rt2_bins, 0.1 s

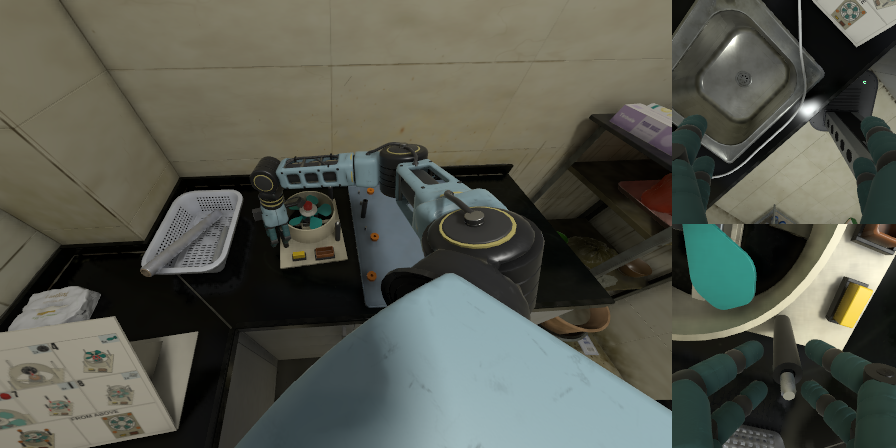R 506 -237 71, 0 13 -99, -93 36 5, 30, tips 18 -23 130, 19 24 131, -19 22 131, -19 -22 131. L 231 392 369, 0 0 -100, 0 -100 0, 112, tips 19 66 131, 19 -66 131, -19 -66 131, -19 66 131. Base. Head -48 51. Camera 103 -56 638, 42 -46 -78, -74 -67 0

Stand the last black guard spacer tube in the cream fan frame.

0 126 122 139 129 127 124 189 128 128 128 128 128 128 128 128 128 128 128 128 128 128 128 128 128 128 0 128 128 128 128 128 128 128 128 128 128 128 128 128 128 128 128 128
